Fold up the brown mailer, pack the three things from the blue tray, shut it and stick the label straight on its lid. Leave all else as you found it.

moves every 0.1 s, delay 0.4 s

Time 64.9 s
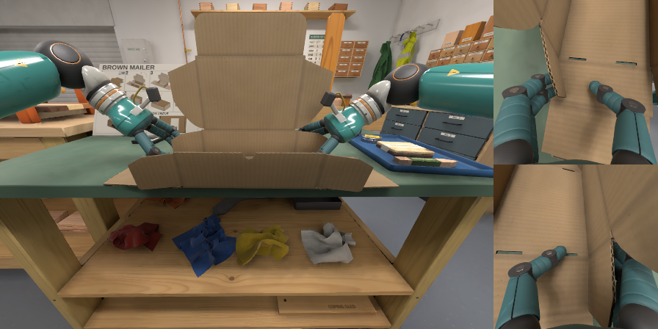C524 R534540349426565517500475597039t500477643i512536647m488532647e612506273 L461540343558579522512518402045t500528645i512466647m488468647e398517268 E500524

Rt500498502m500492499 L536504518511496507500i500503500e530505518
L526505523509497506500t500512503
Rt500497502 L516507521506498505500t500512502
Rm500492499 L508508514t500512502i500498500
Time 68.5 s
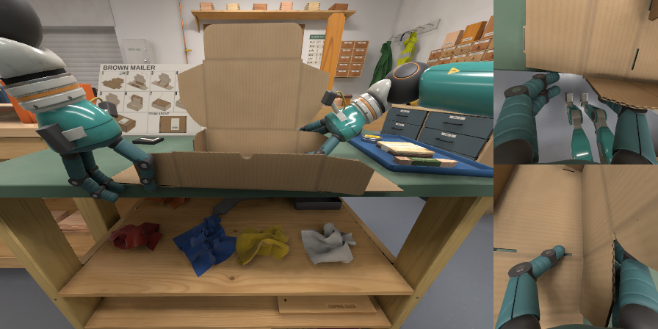C524 R534540349426565517500475597038t500475644i512533647m488526647e612506274 L450544314517596523598482503048t500533646i512468647m488469647e382506259 E500524

R500513501 L500489492504506508500i500503499
R500515501 L500489494505507511500i500500499
L499491507503505507500i500498499
Rt500497502 L500494520501502501500i500497500
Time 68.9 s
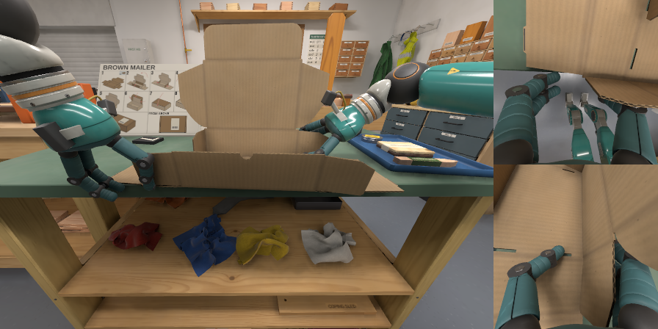C524 R534540349426565516500475597039t500474644i512533647m488527646e612506274 L450543314517596524598482502047t500533646i512470647m488469647e382505258 E500524

L503495527499501497500
Rt500496502 L508494529497501494500
L515493526494501491500i500499500
L522492521490501491500
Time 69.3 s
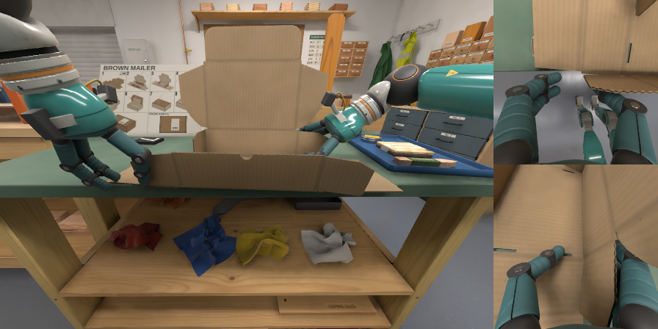C524 R534540349425565516500476597039t500475643i512534647m488527646e612507274 L450539313508596528600493494046t500533646i512471646m488469647e382502262 E500524

L527492515487502494500
L530494509487503498500
L532496502488503501500
L531499495490502503500e525489523
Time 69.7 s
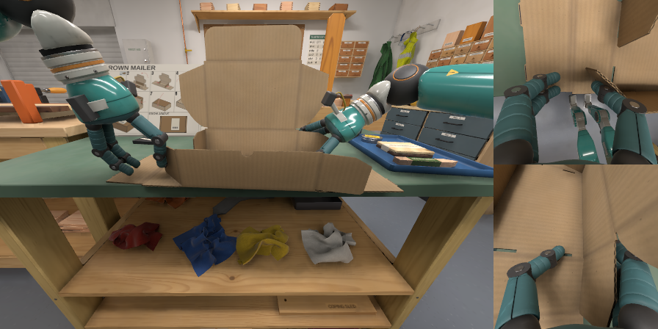C524 R534540349425565516500476597039t500475644i512534647m488527646e612506274 L453536324516596524599485493047t500532646i512469647m488469647e387502268 E500524

L527502486493501504500e515485516
L521504481496501505500t500502500e508487510
L514505480498500504500e505494505
L508506485498500503500
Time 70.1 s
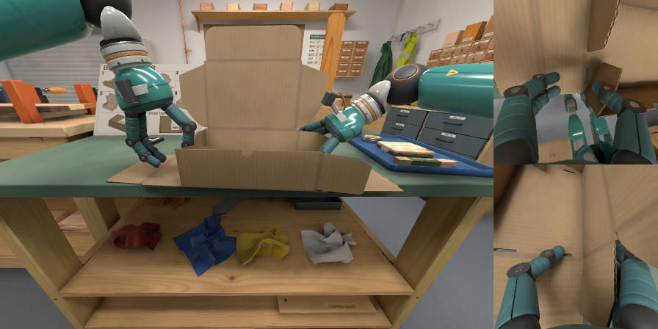C524 R534540349425565516500476597039t500474644i512534647m488527646e612506274 L467533327521598503598479493046t500532645i512468647m488469647e399501279 E500524

L503504493
L500500503500500500500
L495493515501500497500
L490484520503500495500
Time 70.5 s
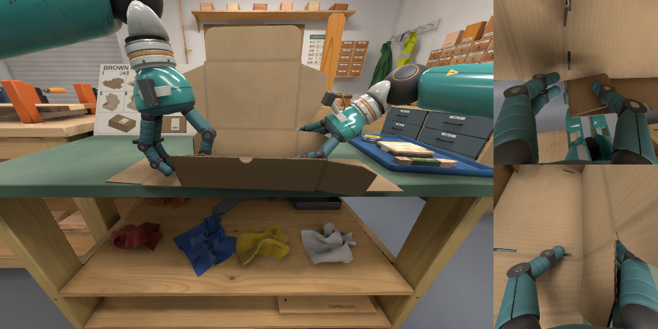C524 R534540349425565516500476597039t500474644i512534647m488527646e612506274 L475535319515599498599485494047t500533645i512468647m488469647e404496284 E500524

L484474514506499494500
L481470501509498495500
L482473486511498496500t500499500
L487483473511497498500
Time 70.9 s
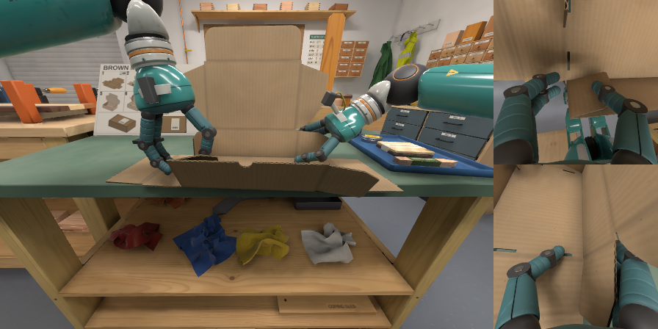C524 R534540349425565516500476597039t500474644i512534647m488527646e612506274 L474533321517599498598483494048t500533645i512468647m488469647e404495285 E500524

L494495462511497500500
L499509460510498501500
L502524471505499501500
L504532489
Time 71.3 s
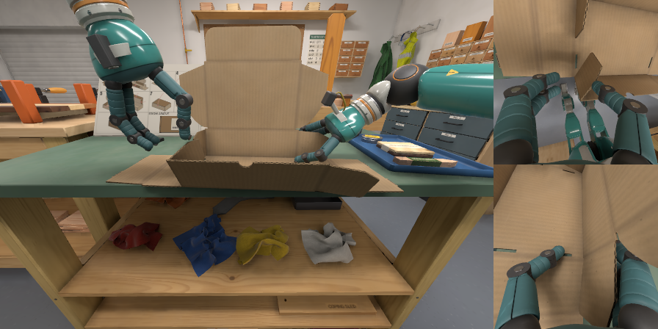C524 R534540349425565516500476597039t500474644i512534647m488527646e612506274 L467521319523596513597478493048t500533645i512468647m488469647e394491279 E500524

L504528511
L503517525
L502506526
L498499516
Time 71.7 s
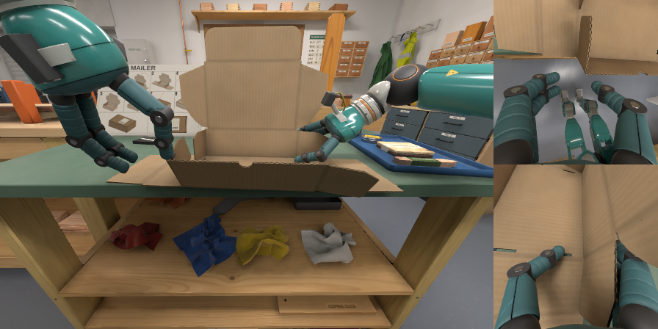C524 R534540349425565516500476597039t500474644i512534647m488528646e612506274 L467527304522595524598479494047t500533645i512468647m488469647e386492271 E500524

L488498497
L476498488502499501500
L465497497506499505500
L465496513509499510500
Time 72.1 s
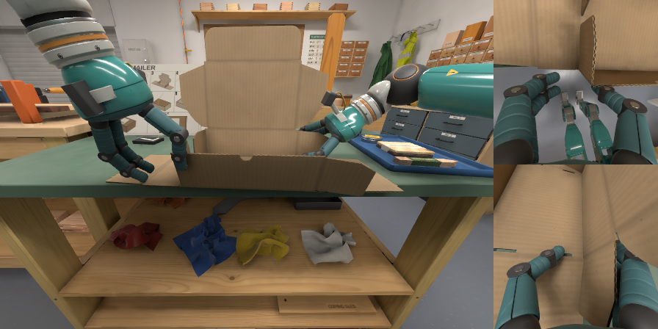C524 R534540349425565516500476597039t500474644i512534647m488528646e612506274 L468532312522595524598479494047t500533645i512468647m488469647e388496272 E500524

L477497527509499512500
L492499535507499511500
L504500538504499509500
L509500533502499507500
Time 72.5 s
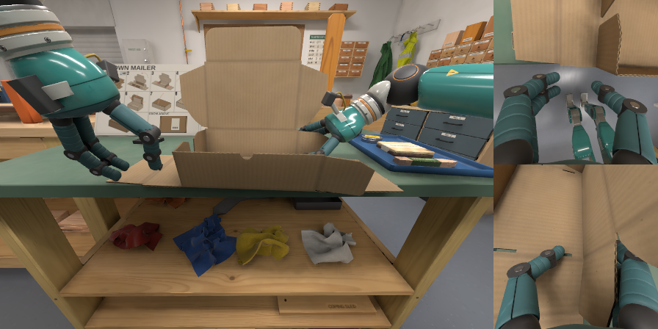C524 R534540349425565516500476597039t500474644i512534647m488528646e612506274 L456531311517594530599485493047t500533645i512468647m488469647e381493265 E500524

L507500519501500504500
L502501506
hold
hold
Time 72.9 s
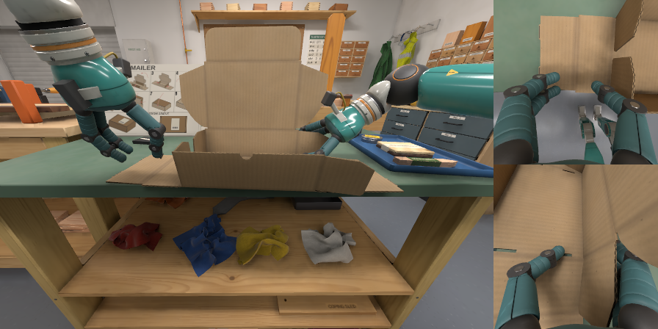C524 R534540349425565516500476597039t500474644i512534647m488528646e612506274 L453530325502593538600500494047t500533645i512468647m488469647e385491270 E500524

L500502510t500507500i500493500m500493500
L498505520t500515500i500485500m500485500
L492514524t500523500i500477500m500477500
L486522522m500481500
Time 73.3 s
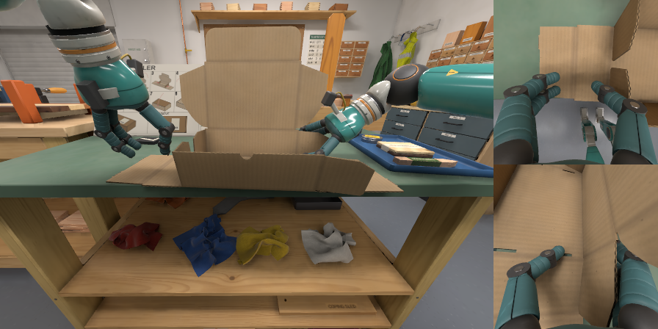C524 R534540349425565516500476597039t500474644i512534647m488528646e612506274 L454530327500592538600502493047t500533645i512468647m488469647e388491274 E500524

L490523514
L497519507
L502516502
L502513501
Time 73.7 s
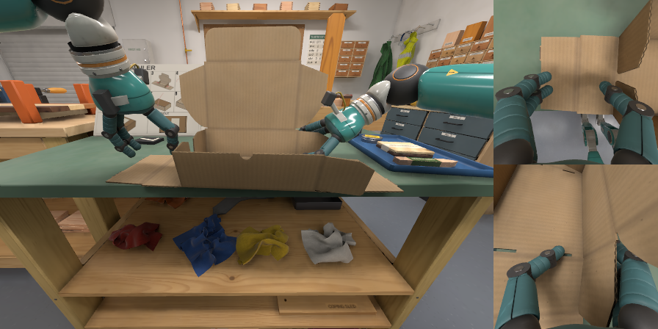C524 R534540349425565516500476597039t500474644i512534647m488528646e612506274 L452534335500592538600502494080t500549646i512452647m488452647e389492274 E500524

L501509501
L500509501
Lm500502501
hold
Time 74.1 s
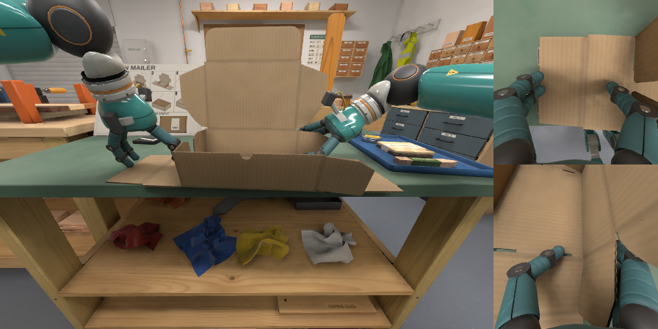C524 R534540349425565516500476597039t500474644i512534647m488528646e612506274 L450540337500592539600503494095t500556645i512445647m488444646e389495273 E500524

hold
R498511500 L498508498m500503501
R497509498501500499500 L496508494
R493508496501497499500 L494508486499497499500m500503502
R490508495501495499500 L492509478499494498500m500503502
R488508496501494499500 L493509477498493498500
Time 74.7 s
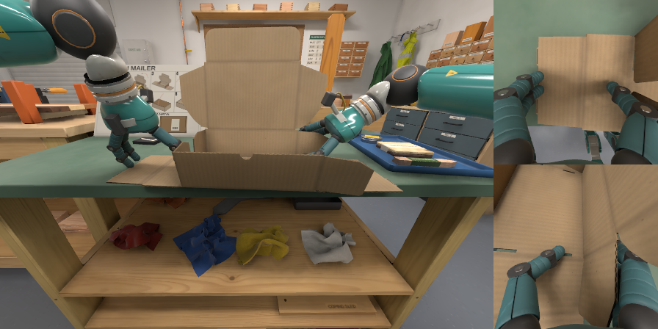C524 R534540349425565516500476597039t500475644i512534647m488528646e611507274 L450541337499592539600504493096t500556645i512445647m488443646e390496274 E500524

R490508498501495499500 L495509481498494498500
L497509489498496498500
L498509494m500504501
hold
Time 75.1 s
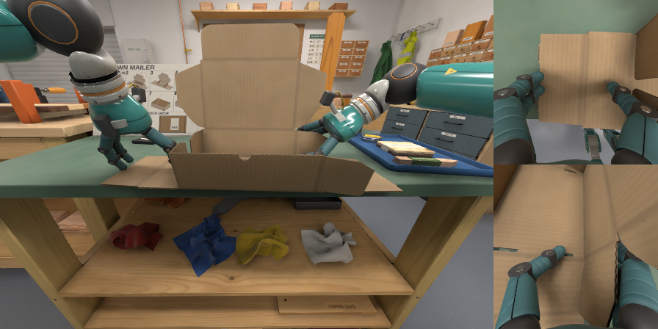C524 R532540348425565514496475597039t500476644i512535647m488528646e611506274 L449540332498591540600504497095t500557645i512445647m488444646e387495270 E500524

hold
L499512497
L499514497
hold
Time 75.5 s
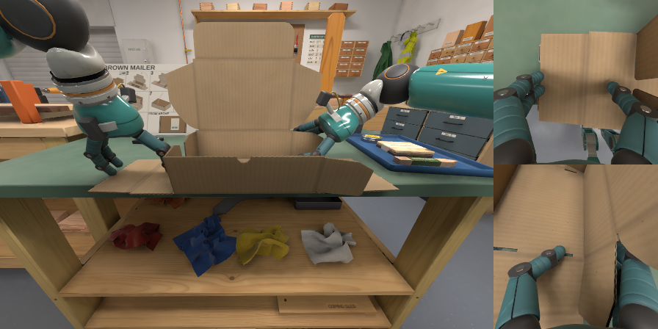C524 R530540347425565510492475596039t500476644i512535647m488528646e609506275 L447540328496592540600504501096t500557645i512445647m488444647e385495269 E500524

L499514497
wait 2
R497502499 Lt500499501m500505502
R497498498t500493502m500501501
R498498497500506499500t500492502i500496500m500503501
R499500497500512499500t500493501m500503500
R501504497501511500500t500494501 Lm500506502
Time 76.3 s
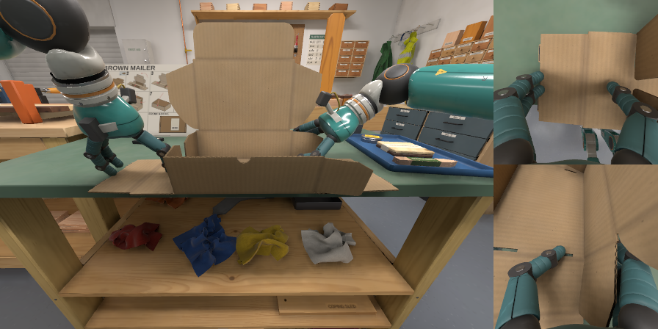C524 R530540347425565511492475596039t500476644i512535647m488528646e609507276 L448541328496591540600504501096t500557645i512445647m488444646e385495269 E500524

R501509498501507500500t500495501i500496499m500502500
R500515500t500494501m500501500
R500519500499502500500t500493501i500495498
R500520501i500494499
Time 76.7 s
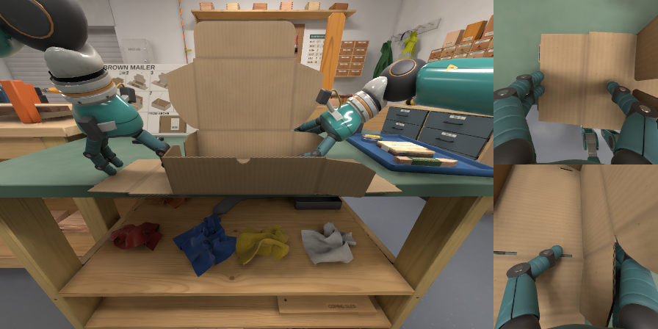C524 R530539346427566516499475597044t500471645i512534647m488530647e612506273 L448540328496592540600504501096t500557646i512445647m488444646e385495269 E500524

R500520501t500491502i500493498
Lm500506502
Rt500490503i500493498m500499500
Rt500489504i500493499
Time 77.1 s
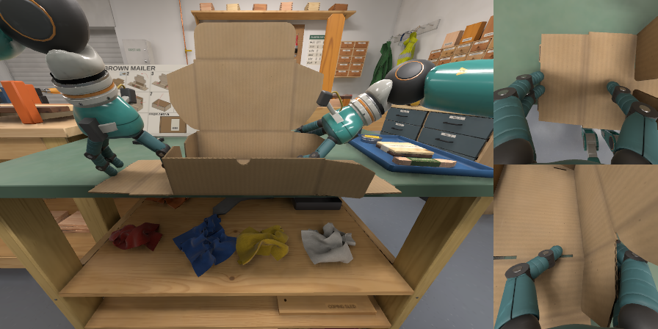C524 R531540346427565521505474596045t500471644i512534647m488532647e614507272 L448541328496591540600504501096t500557646i512445647m488444647e385496269 E500524

Rt500488504i500493499 L500502503500500500500
Ri500492499 Lt500498500
Rt500487504m500499500 Lm500505501
Rt500486504 Lm500503500
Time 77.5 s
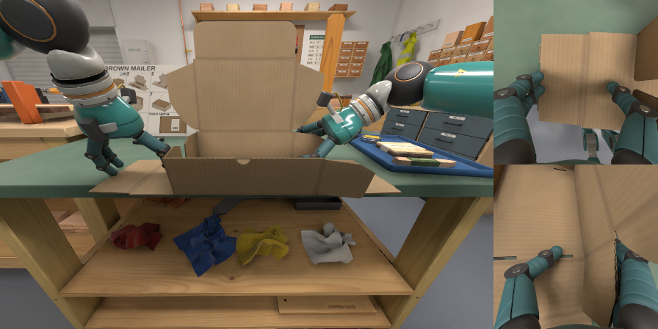C524 R531540346427565521505475597045t500471643i512533646m488532647e614507272 L448541329496591540600504501096t500557646i512445647m488444647e385496269 E500524

Rm500499500 L500501502500500500500t500501500m500502500
Rt500485503m500499500
Ri500492499 Lm500499499
Rm500499500 Lm500497499
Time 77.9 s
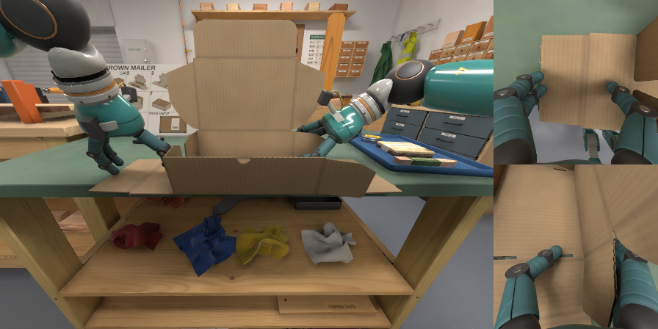C524 R531539346427565520505476597045t500471645i512532647m488532647e614506272 L448540329495591541600505500093t500556646i512445647m488447648e386495270 E500524

Rt500484502i500493498 Lm500496499
R499519499i500493498 Lt500503500i500497500m500495499
R499517499t500484502
R499516499503501498500t500484502 Lm500497500
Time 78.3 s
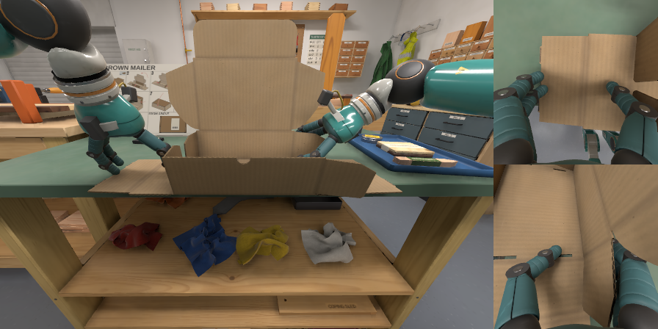C524 R531539346427565520505476597045t500470645i512531647m488531647e614506272 L448540329495591541600505500093t500556646i512445647m488448647e386495270 E500524

R499515498505501498500
R499515497507501499500 L499500498498499498500
R499515497509501499500 L496499494497498497500
R499515497509501498500t500486502i500495499 L495495493
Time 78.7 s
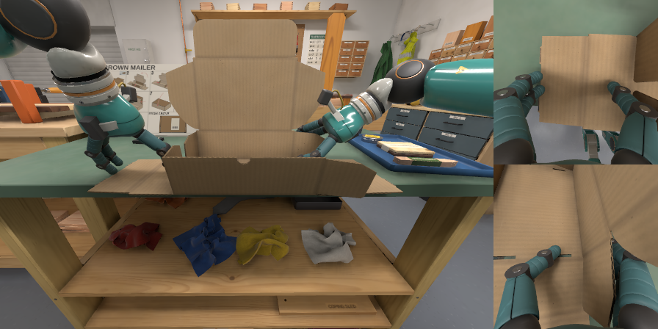C524 R531539346427565520505475597045t500468645i512530647m488531647e614506272 L448540329495591541600505500099t500559646i512443647m488443646e386495269 E500524

R499515497508501498500 L495488496
R499516498506500499500m500501500 L496488499
Rt500487502i500495499 L498494500
hold
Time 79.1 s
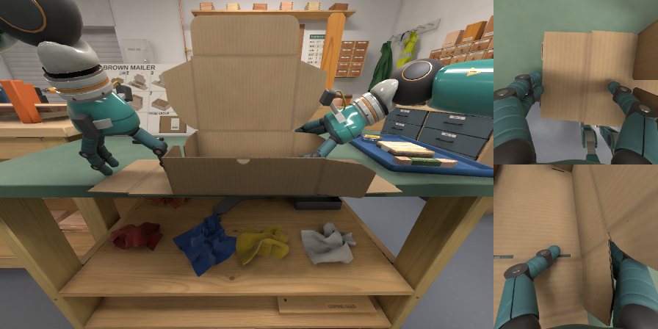C524 R531538346427563527505466594046t500468645i512530646m488531647e616507270 L447539327497592539600502502100t500559646i512442647m488442647e385495268 E500524

R499517499501501498500i500496499
Rt500487502
Rt500487502
Lt500498500i500501500
